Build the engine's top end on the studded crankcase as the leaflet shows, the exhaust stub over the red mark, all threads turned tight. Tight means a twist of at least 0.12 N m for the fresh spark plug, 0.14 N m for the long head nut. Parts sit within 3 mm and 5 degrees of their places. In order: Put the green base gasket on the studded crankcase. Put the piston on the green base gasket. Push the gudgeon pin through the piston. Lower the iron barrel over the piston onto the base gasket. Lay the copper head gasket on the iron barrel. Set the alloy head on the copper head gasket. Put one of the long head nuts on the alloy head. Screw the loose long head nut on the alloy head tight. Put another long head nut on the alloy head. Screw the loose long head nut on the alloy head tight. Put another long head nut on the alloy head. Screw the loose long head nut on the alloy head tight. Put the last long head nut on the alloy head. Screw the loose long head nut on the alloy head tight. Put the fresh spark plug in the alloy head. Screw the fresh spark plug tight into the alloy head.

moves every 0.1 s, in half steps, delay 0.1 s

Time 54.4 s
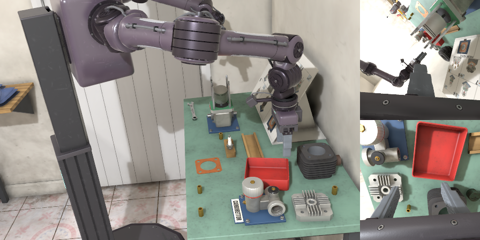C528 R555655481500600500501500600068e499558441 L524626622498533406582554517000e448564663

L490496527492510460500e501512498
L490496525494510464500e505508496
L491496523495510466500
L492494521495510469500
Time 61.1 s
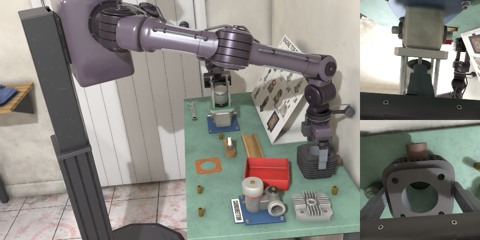C528 R584677497500600500500500400102e520575473 L521663597500526403600500500000e452589653

R495406511500474497500
R487388521501456498500e499442484
R476376532501444498500e500434490 Le507504490
R470380545500438500500e499426494
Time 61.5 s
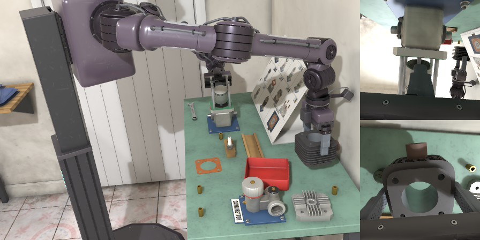C528 R582660499500600500525500403102e518563467 L521663597500526403600500500000e452589653

R463398555500434500500e499434504
R459412559500434500500e501442513
R454422563500434500500e500444517
R453428565501434498500e502452521
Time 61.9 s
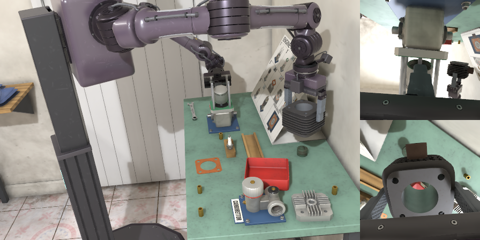C528 R574641511500600500569500427102e517550467 L521663597500526403600500500000e452589653

R451436568500432500500e503456527
R452440569500432500500e502452534
R451446571501434498500e503458537
R449450570500434500500e504468535
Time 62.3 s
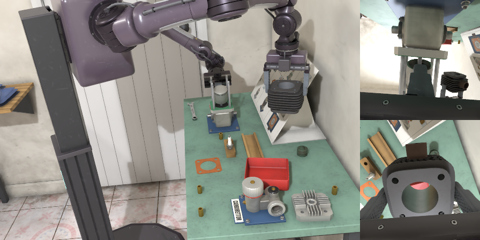C528 R564629525500600500596500472102e517540471 L520663597499526403600500500000e452589653

R449454570500434500500e505470541
R450458572500434500500e502462548
R447462573500434500500e498456553
R446464574500434500500e497460555
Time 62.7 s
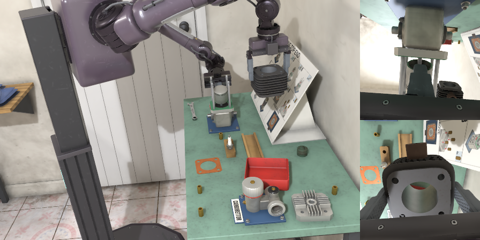C528 R553622541500600499597500523102e517533480 L521663597499526403600500500000e452589653

R444466573500434500500e499470556
R445468576500434500500e499474559
R443472578503436500500e497476565
R441478581502436501500e495478568
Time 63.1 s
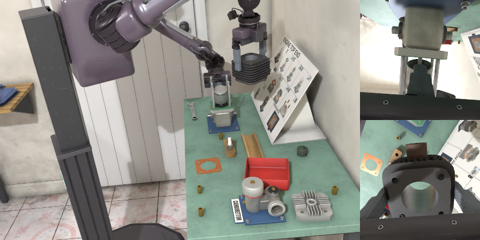C528 R542617557500600499573501568102e516526491 L520663597500526403600500500000e452589653

R439482584500434500500e493482577
R436486587500434500500e490486582
R437496583500440500500e487492582
R443506578502446501500e488500578
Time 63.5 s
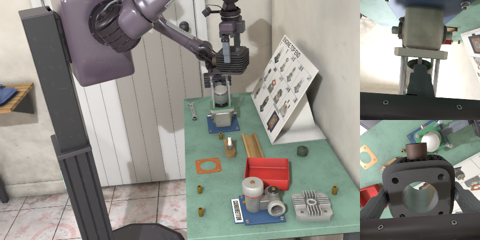C528 R527616578500600499526501597102e514523508 L520663597500526403600500500000e452589653

R458518558503456500500e497516562
R471528536501468498500e501522546
R486528512500484500500e503520530
R496520499e504514515
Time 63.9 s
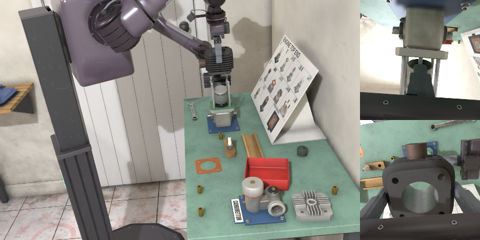C528 R520623588500600499501501600102e514527518 L520663597500526403600500500000e452589653

R499508494e502508507
R498498493e501504506
Re499502504
hold
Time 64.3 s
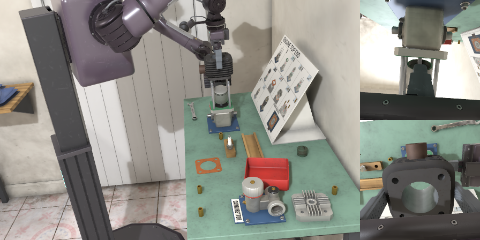C528 R520626588500600499501501600102e514528518 L520663597500526403600500500000e452589653

hold
hold
hold
R498490496
R499490494 L496496495
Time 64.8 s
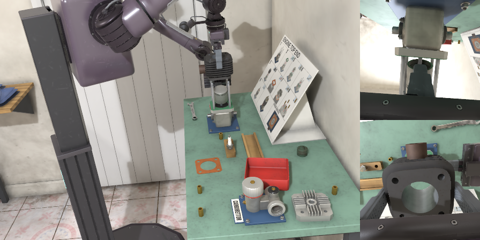C528 R520626588500600499501501600102e514528518 L520663597500526403600500500000e452589653

R498490493
R498490493
R498490496
hold
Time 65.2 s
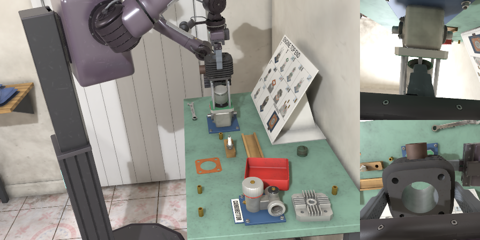C528 R521626587500600499501501600102e514528517 L520663597500526403600500500000e452589653

hold
R497494498
R497498498 L496498495
R496500499 L498500493
R496500499 L498500493
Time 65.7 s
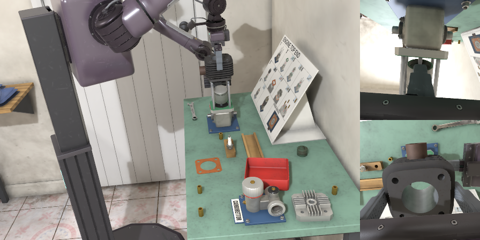C528 R521628588500600499501501600102e515529518 L520663597500526403600500500000e452589653

R497500498 L498498493
R498502496 L498498493
R497502498 L496498492
R497500498
